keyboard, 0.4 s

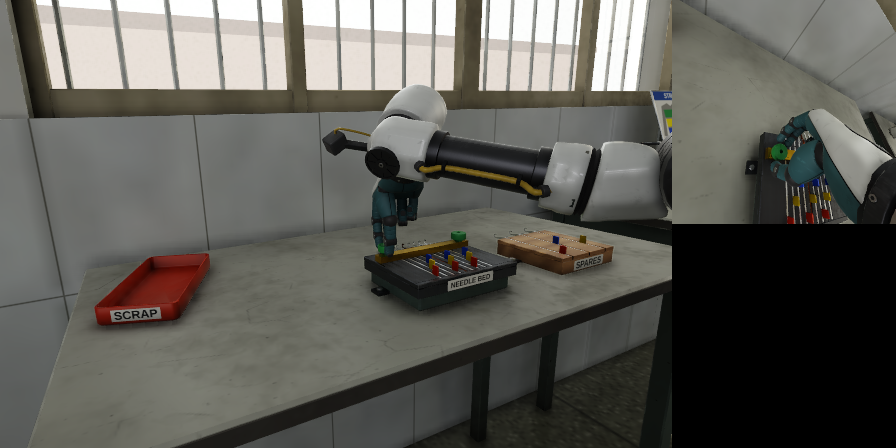R 76 192 650, -1 100 -1, -5 1 100, 31, tips 15 24 124, 23 70 125, 6 70 125, -10 40 66, -21 39 59. Base. Camera 267, -1 23 97, 100 4 0

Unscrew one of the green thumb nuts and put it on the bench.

> a1 f1 e46
